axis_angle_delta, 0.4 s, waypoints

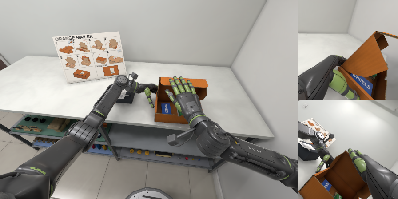R 463 -64 956, 68 18 -71, 66 28 70, 29, tips 55 104 75, 27 143 97, 4 152 104, -17 144 98, -40 123 85. L 571 11 857, -41 -70 -59, -86 51 0, 96, tips 15 14 122, 21 -110 122, 3 -108 125, -13 -108 121, -28 -105 101. Base. Head 7 46. Camera 102 9 1337, 69 8 -72, 12 -99 0

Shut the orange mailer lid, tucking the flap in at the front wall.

right position: 1.2 0.8 6.4; rotation: -0.13 0.99 -0.03 16.7; gripper: 2.9; thumb: 0.0 0.0 0.0; index: 0.0 0.0 0.0; middle: 0.0 0.3 -0.4; ring: 0.0 0.1 -0.1; little: 0.0 -0.1 0.0
left position: 0.1 0.0 0.0; thumb: 0.0 0.0 0.1; index: 0.0 0.2 0.1; middle: 0.0 0.0 0.0; ring: 0.0 0.0 0.0; little: 0.0 0.0 0.0
base: 0.0 0.0 0.0
